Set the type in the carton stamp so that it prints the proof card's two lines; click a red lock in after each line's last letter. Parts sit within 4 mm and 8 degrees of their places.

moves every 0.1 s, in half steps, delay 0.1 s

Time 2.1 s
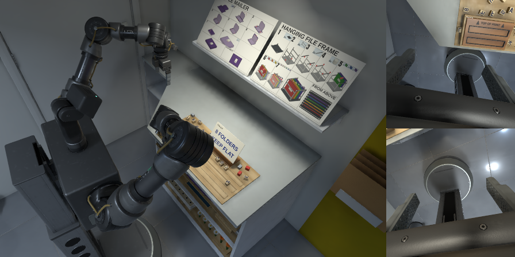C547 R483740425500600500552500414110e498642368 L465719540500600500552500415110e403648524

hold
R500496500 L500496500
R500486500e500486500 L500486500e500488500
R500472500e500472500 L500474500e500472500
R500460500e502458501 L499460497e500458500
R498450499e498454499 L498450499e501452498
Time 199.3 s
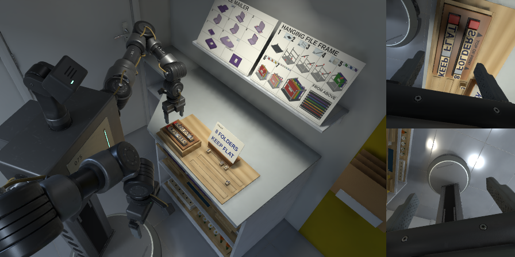C547 R468700343500600500467500406110e433603296 L485758504500600500579499562095e453668547

L522492474499500502500e539500488
Le508490496
L497498501
Le505478496
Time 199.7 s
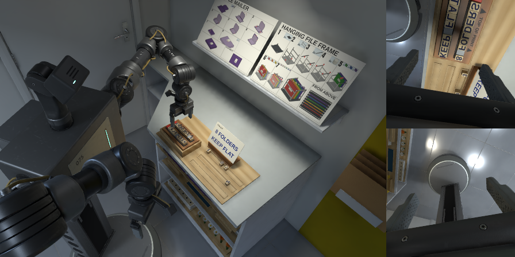C547 R468700343500600500467500406110e433603296 L489756499500600500579500562099e458667545

hold
Le506474494
Le507474493
Le507468493
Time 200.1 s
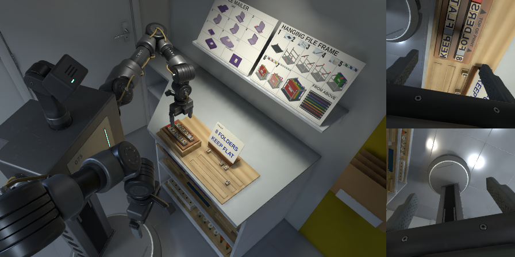C547 R468700343500600500467500406110e433603296 L490756499500600500579500562099e459663544

Le507466493
L498500499e508464491
Le513460487
Le514458486
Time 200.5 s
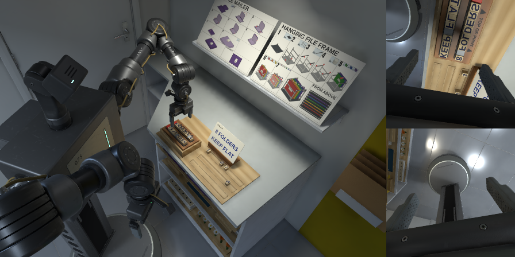C547 R468700343500600500467500406110e433603296 L489756498500600500579500562099e461656542

Le517454482
L503500495e521462480
L523496477e534498485
L538494461
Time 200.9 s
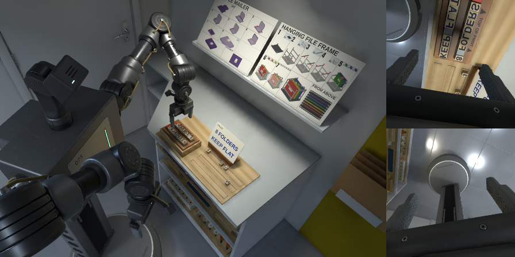C547 R468700343500600500467500406110e433603296 L490756498500600500579500562099e466650539

L536498464
L522502478
L508502491
hold
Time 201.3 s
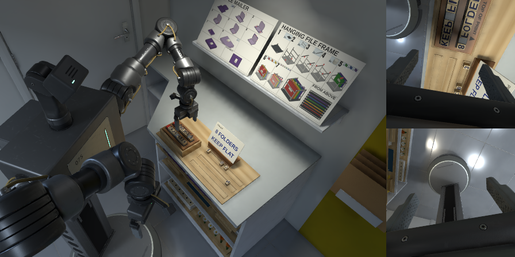C547 R469700343500600500467500406110e433603296 L496755492499600500579500562099e471656538

hold
hold
hold
hold
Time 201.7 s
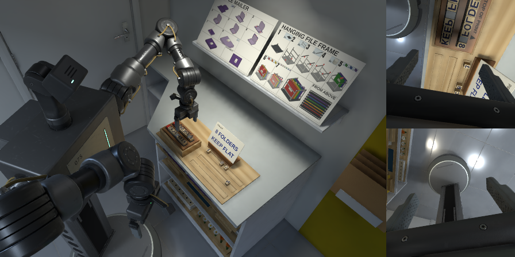C547 R468700343500600500467500406110e433603296 L496755492500600500579500562099e471656538

hold
hold
hold
hold
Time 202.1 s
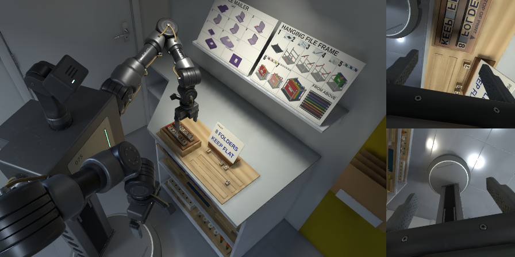C547 R468700343500600500467500406110e433603296 L496755492500600500579500562099e471656538

hold
hold
hold
hold
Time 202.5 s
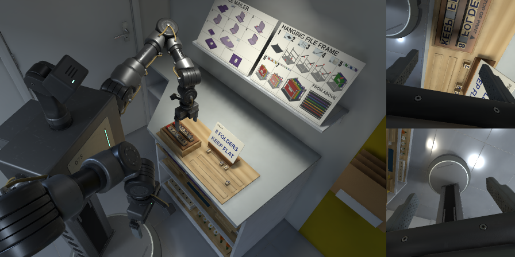C547 R468700343500600500467500406110e433603296 L496755492500600500579500562099e471656538

hold
hold
hold
hold
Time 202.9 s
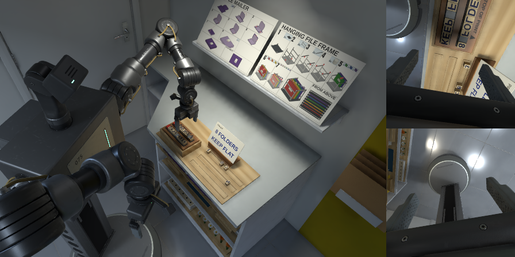C547 R468700343500600500467500406110e433603296 L496755492500600500579500562099e471656538

done
